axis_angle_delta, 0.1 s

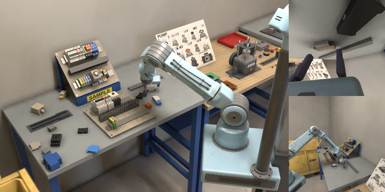R 525 -386 35, 15 -51 -84, 96 28 0, 66. Base. Camera 208 1279 1089, 16 -82 -55, -98 -18 -3

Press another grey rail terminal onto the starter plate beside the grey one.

position: 0.2 -0.5 -1.4; rotation: -0.46 0.89 0.02 0.2
base: 0.0 0.0 0.0
